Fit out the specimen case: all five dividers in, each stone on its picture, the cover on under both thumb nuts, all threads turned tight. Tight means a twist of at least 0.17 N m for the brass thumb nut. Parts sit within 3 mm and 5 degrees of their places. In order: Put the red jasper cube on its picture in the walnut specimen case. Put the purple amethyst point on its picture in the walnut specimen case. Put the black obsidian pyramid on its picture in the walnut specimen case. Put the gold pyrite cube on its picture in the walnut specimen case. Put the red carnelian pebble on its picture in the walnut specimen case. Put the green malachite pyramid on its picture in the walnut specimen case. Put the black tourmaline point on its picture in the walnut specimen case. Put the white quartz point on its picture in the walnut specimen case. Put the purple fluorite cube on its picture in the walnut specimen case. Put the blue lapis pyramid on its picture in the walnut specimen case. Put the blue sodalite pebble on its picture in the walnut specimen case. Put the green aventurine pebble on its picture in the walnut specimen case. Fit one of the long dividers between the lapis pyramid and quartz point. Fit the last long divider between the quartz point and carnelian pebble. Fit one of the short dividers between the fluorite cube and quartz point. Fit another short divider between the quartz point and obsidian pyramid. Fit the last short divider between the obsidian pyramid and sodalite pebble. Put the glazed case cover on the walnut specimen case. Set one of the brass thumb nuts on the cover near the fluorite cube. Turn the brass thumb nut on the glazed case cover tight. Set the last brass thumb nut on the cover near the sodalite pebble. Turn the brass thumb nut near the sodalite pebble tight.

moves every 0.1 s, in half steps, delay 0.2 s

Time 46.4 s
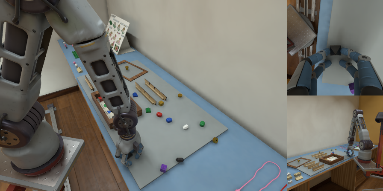C539 R487653339502600499571500571025t518480647i518521647m482517646r482482646e454502338

Rt500505499
hold
hold
hold
R500504500
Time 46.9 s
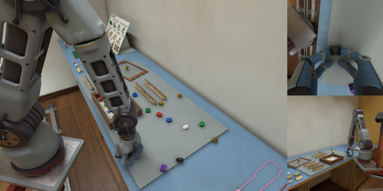C539 R487653339501600499571500571024t518481646i518521646m482515645r482486645e454502337

R500498500
R498486501
R498470504499498498500
R498446508500492500500
R496428517500486500500
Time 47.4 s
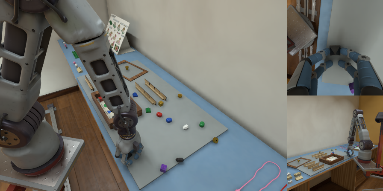C539 R487650339502600498570500571024t518480647i518520647m482515645r482486645e451500338

R491430531500480500500
R485442547498474501500
R480460569499468503500
R475476589501462502500
R473490600501456502500
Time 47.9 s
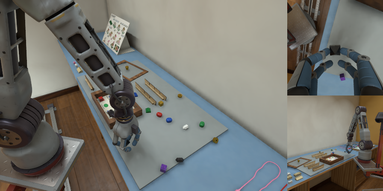C539 R484634350502600498554501584024t518480647i518520647m482515645r482486645e432492341

R469496602501454502500
R469500605502454503500
R469502605502454503500
R470502603501452502500
R470502603503452501500
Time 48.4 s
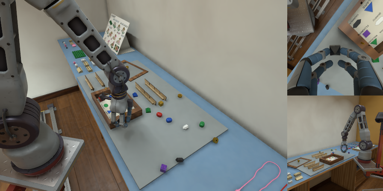C539 R475633377501600498515502599024t518480647i518520647m482515645r482486645e428492351

R470502606504454502500
R469502605502454503500
R470500603501454502500
R470502603501456502500
R473510600503462501500
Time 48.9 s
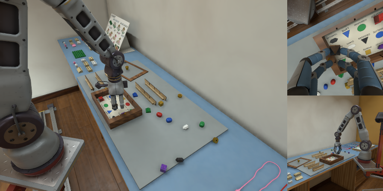C539 R467633405501600499471501596024t518480647i518520647m482515645r482486645e428495364

R475520591503468501500
R481534568501478502500
R489544542501486502500
R495542522503492501500
R496534509
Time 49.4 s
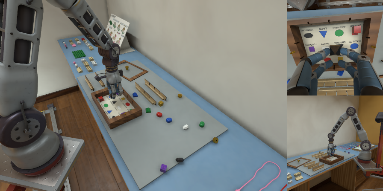C539 R461638426500600499448501586024t518480647i518520647m482515645r482486645e430502379

R498520504
hold
hold
hold
hold
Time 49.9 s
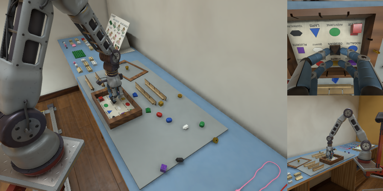C539 R460644428500600500446500584024t518480647i518520647m482515645r482486645e431504383

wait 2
R500510500
R501522502
R501526502
R500524500
R500516500
R500510500
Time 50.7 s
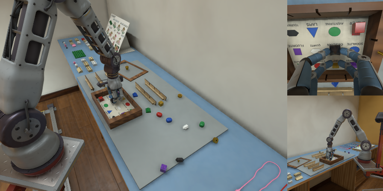C539 R460650428500600500446500584024t518480647i518520647m482515645r482486645e433506386

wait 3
Rt500502499i500496499
Rt500501500i500499500
Rt500499500i500501500m500501500r500499500
hold
Rt500499500i500501500m500502500r500498500
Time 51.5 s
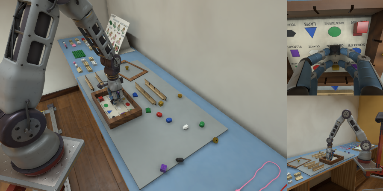C539 R460650428500600500446500584025t518479647i518521647m482515645r482486645e434507387

Rt500499500i500501500m500502500r500498500
Rt500496500i500504500m500504500r500496500
Rt500497500i500503500m500505501r500495501
Rm500505501r500494501
Ri500500499m500504501r500495501
Rm500503501r500496501
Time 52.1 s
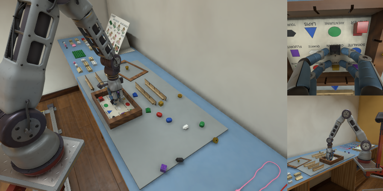C539 R460650428500600500446500584032t518476647i518525647m482519645r482481645e434507386

hold
hold
R500488500t500497499i500503500m500504500r500496500
R503472501t500494499i500506500m500508500r500493500
R513458499t500493499i500507500m500509500r500492500
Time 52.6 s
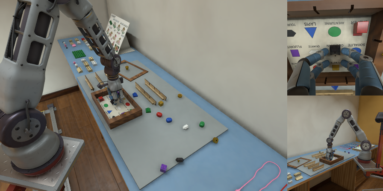C539 R460648428500600500446500584035t518474647i518525646m482524646r482475646e434507386

R529452498500498500500t500495500m500506500
R556458495502498499500i500503500
R579468495502498496500
R593480491503496493500
R599490492505496492500
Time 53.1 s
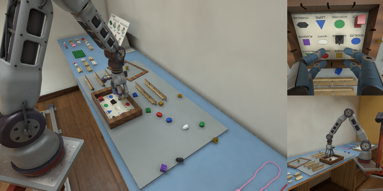C539 R474638427502600501445500583047t518468646i518531646m482532647r482468646e435503379

R602498493506496491500
R601500491507496489500
R601500491507496489500
R601502491507496489500
R601508491506496491500
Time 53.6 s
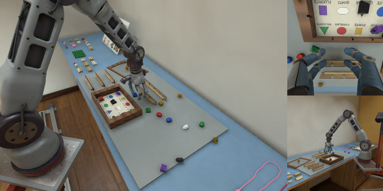C539 R499637425509599507442500581047t518468646i518532646m482532647r482468646e446507376

R599510492506498491500
R588520494505498492500
R572528495503498493500
R550530497
R528524499501500497500
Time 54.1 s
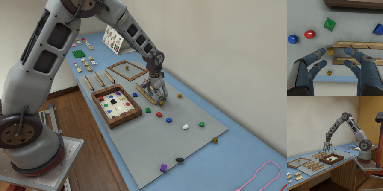C539 R525642424515598512440500580047t518468646i518532646m482532647r482468646e459515376

R512512500501500497500
hold
R500500500
hold
hold
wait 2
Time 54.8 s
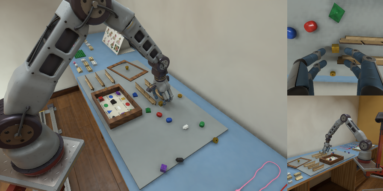C539 R528645424516598512440500580047t518468646i518532646m482532647r482468646e462518377

R500508500t500503500i500497500m500497500r500503500
R499516503500498500500t500507500i500493500m500493500r500507500
R500522504t500510500i500490500m500490500r500510500
R502520503t500511500i500489500m500489500r500511500
R501516502t500510500i500489500m500489500r500511500
R501508502t500503499i500495499m500495499r500505499
Rt500500501i500500501m500499500r500500501
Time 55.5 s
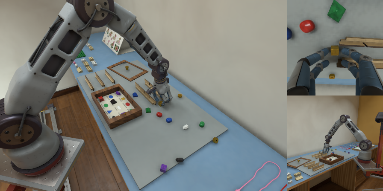C539 R528649424516598512439500579022t518481646i518520646m482520647r482480646e464520379

Ri500501500m500498500r500501500
Rt500501500i500497500m500498500r500502500
Rt500506498i500492498m500492498r500508498
Ri500492498
R500498500i500493498r500506498
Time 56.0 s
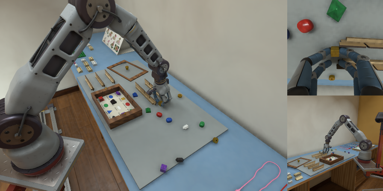C539 R528650425516598512439500579019t518482647i518517647m482515646r482484646e464521379

R500486500500502500500i500493498
R497468499501508502500
R494444501504528507500
R489428502505552511500
R476430503504568514500
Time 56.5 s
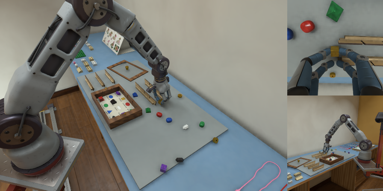C539 R527641425515598512451497587018t518483647i518517647m482510645r482490644e461517377

R461446506503576517500
R450464507502580518500
R446478508501582516500
R444488509500582514500
R443492507499582513500
